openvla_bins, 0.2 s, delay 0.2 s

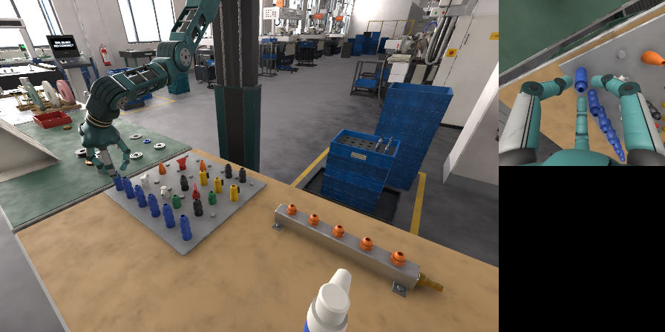R -417 12 685, 1 85 52, 100 1 -4, 34, tips 0 -25 153, 22 13 153, -22 13 153. Base. Camera 438, -1 -85 -52

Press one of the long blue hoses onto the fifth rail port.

128 129 129 128 128 128 59 128 128 128 128 128 128 128 128 128 128 128 128
